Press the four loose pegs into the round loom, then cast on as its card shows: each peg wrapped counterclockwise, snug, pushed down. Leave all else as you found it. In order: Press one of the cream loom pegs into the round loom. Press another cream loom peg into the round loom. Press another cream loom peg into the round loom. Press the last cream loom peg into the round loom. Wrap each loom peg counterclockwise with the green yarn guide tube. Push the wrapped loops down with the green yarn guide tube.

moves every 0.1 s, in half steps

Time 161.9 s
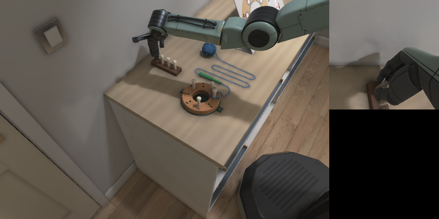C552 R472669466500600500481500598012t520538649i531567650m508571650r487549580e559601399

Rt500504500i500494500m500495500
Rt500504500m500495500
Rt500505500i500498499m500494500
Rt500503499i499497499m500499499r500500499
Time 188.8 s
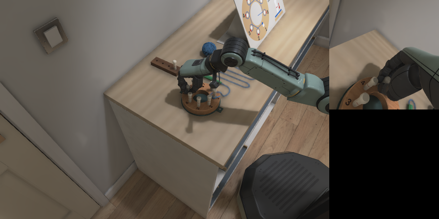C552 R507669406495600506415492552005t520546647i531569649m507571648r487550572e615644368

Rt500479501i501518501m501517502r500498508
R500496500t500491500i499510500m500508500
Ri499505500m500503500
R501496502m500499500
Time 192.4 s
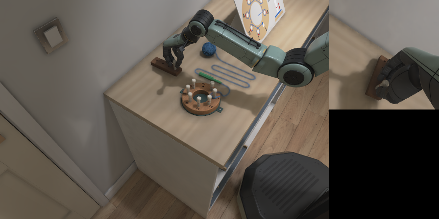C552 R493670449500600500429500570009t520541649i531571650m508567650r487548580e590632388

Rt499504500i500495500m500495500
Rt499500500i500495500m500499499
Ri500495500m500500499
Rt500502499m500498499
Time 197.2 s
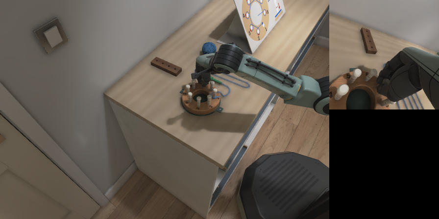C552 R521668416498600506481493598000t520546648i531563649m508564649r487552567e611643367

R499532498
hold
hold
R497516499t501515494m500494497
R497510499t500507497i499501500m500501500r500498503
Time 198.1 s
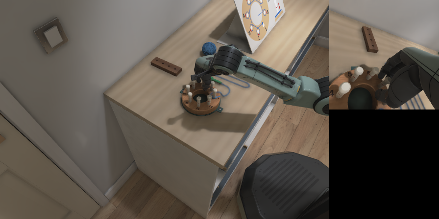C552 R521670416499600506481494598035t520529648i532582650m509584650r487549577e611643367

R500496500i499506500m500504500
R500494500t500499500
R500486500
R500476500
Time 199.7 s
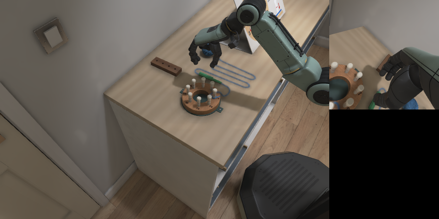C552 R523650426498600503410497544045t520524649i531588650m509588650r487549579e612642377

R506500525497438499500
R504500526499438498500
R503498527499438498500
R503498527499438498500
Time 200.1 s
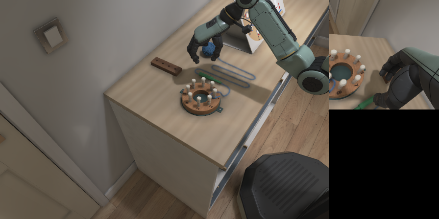C552 R524650432498600502400498497045t520524649i531588650m509588650r487549579e608639387

R504502526498440497500
R505508523498440497500
R503524519499442498500
R501540513500444500500
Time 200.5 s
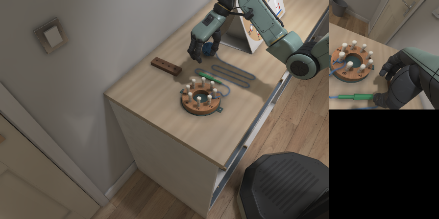C552 R525653437500600500412500453045t520524649i531588650m509588650r487549579e601633398

R502556506500448500500
R501564502500454500500
R500554500500464500500
R498538501500474500500
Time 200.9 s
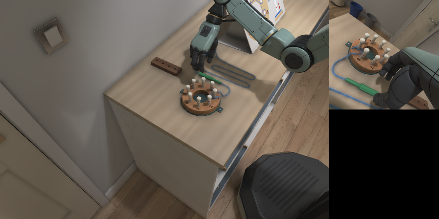C552 R525665438500600500433499426045t520524649i531588650m509588650r487549579e598630403

R500520500
hold
R500498500502500499500
R500498500
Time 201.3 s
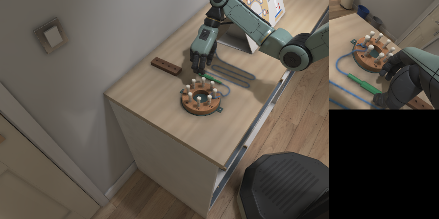C552 R525667438500600500437500422045t520524649i531588650m509588650r487549579e597629403

hold
R500504500t500502500i500499500m500498500
R502516503t500506500i500496500m500495500
R505528504500498500500i500496500
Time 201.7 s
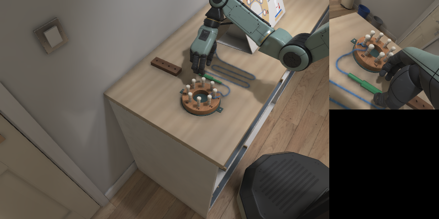C552 R525669438500600500437500422041t520526649i531587650m509586650r487549579e597629403

R505536504t500505500i500496500m500495500
R502538503t500504500i500496500m500495500
R501534502t500504500i500496500m500495500
R502526499t500504500i500496500m500495500
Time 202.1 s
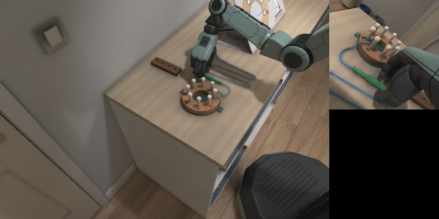C552 R526677439500600500438500421029t520532649i531581650m508579650r487549579e598630403

R500514500t500504500i500496500m500495500
R500504500t500504500i500496500m500495500
Rt500504500i500496500m500495500
Rt499504500i500495500m500495500
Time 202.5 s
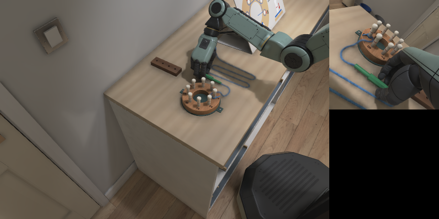C552 R526679439500600500438500421018t520537649i531576650m508573650r487549579e598630403

Rt499504500i500495500m500495500
Rt499500500i500495500m500499500
Rt500504499i499499500m499498499
Rt501512496i499497498m499495497r500500498
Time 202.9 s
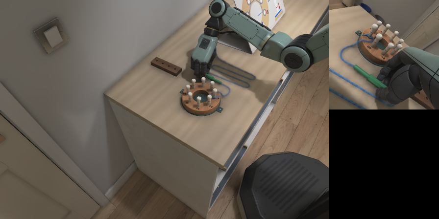C552 R526679439500600500438500421015t519538649i531572650m508571650r487549579e598630403

Rt502519494i499494497m499492496r500500496
Rt502520494i499492497m500491496
Rt502518494r500500497
R500496500r500500497
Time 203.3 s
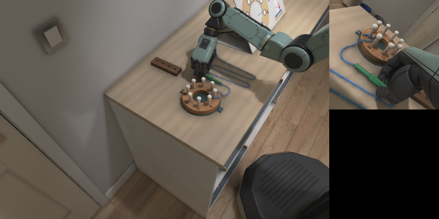C552 R526679439500600500438500421012t520541648i531572649m509570650r487549575e598630402

R500478500501500502500r500500497
R501458497504502502500r500501497
R505456492514506508500m499490496r500501497
R509462487524510511500
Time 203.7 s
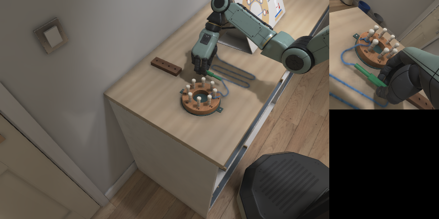C552 R526672438497600505436502423012t520541648i531573649m509571650r487550571e600632400

R510466486527514513500r500501497
R511466484531514516500
R513468480532516517500
R514466477535516518500r500501499
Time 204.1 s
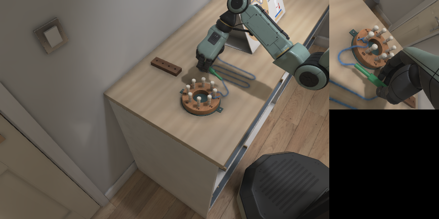C552 R528664436487595529427511432012t520541648i531573649m509571650r487550568e609639388

R516464473541518519500
R517464468544520522500
R520466464545520523500
R519468459544520522500
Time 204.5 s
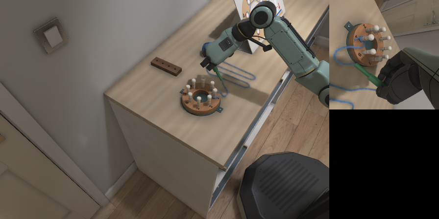C552 R531655430480578559416517448012t520541648i531573649m509571650r487551568e625645370

R519472459543520523500
R518478460542518521500
R514488463535514518500
R511496465528512515500
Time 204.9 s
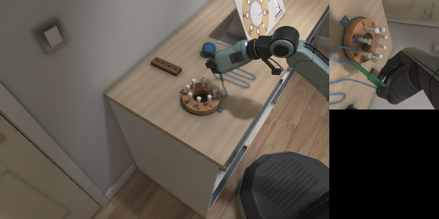C552 R535649423479554582407516466012t520541648i531573649m509571650r487551568e645645357

R510500468526512512500
R509502469526512512500
R508504471525510513500
R508506471524508511500
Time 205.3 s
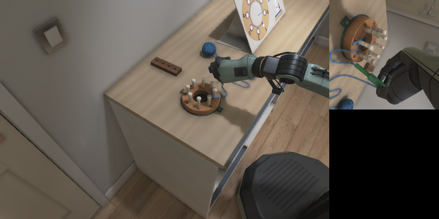C552 R538648416483535592403512477012t520541648i531573649m509571650r487551568e657644358

R508504471523510509500
R506504472523510509500
R506508472524510511500
R507508470525512513500
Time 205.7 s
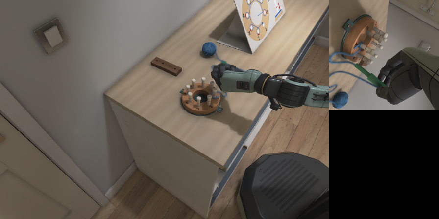C552 R539649410488518598401508486012t520541648i531573649m509571650r487551568e661643363

R507506470525512513500
R505504473521510510500
R505506478517508508500
R501504487510504505500
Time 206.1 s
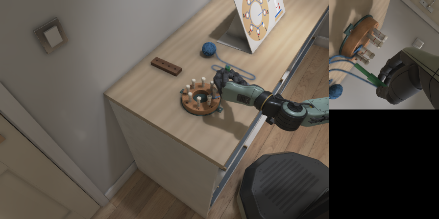C552 R541649404494501600400501494012t520541648i531573649m509571650r487551568e659643367

Rt501517494m499490495
hold
hold
hold
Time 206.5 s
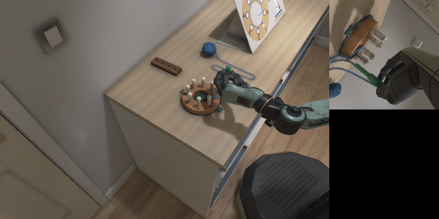C552 R541649404494500600400500494012t520540648i531572649m508570650r487551568e658643367

hold
hold
hold
hold
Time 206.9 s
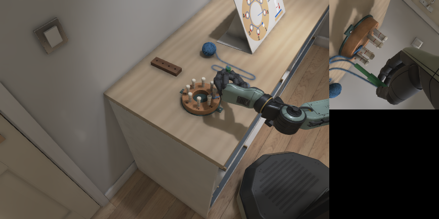C552 R541649404494500600400500494012t520540648i531572649m508570650r487551568e658643367

hold
hold
hold
R476504499500500493500
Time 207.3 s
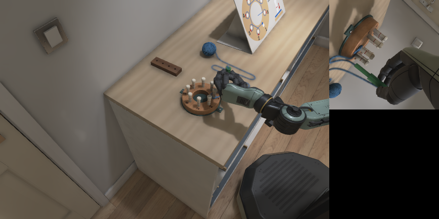C552 R540650404494500600400501494012t520540648i531572649m508570650r487551568e658643367

R448510497500500488500
R435510494500502488500
R435510491500500488500
R445506488
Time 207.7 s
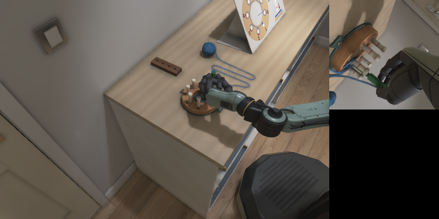C552 R527652402495500600401509495012t520540648i531572649m508570650r487551568e645646364

R452502483
R460502474
R469506463
R484506456
